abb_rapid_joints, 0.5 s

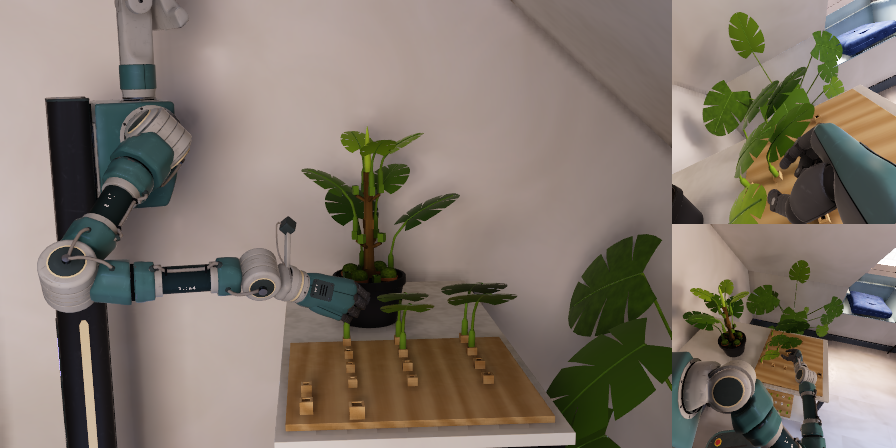R joints -46 32 36 122 75 -27 43, 379 -359 152, 60 65 -47, 71 -70 -5, 16, tips 15 26 124, 15 69 125, 7 44 74, -10 40 66, -22 39 60. Torso joints 738. Base. Camera -196 -1810 594, 35 92 -19, 93 -35 -2
MoveAbsJ [-46.4,32.3,35.6,121.8,74.9,-26.7,42.6], vmax, fine, tool0;
g_MoveTo 15.7;
Set_thumb [14.5,25.7,124.0];
Set_index [14.9,68.7,125.0];
Set_middle [6.6,44.0,73.5];
Set_ring [-10.0,40.3,65.8];
Set_little [-21.6,39.1,59.5];
Set_torso [737.9];
Set_base [0.0,0.0,0.0];

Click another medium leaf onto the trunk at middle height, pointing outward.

MoveAbsJ [-28.5,21.2,26.2,111.7,51.5,-27.6,50.4], vmax, fine, tool0;
g_MoveTo 15.4;
Set_thumb [14.5,25.8,124.0];
Set_index [14.7,68.4,125.0];
Set_middle [6.6,44.1,73.8];
Set_ring [-10.0,40.5,65.8];
Set_little [-20.6,39.1,59.7];
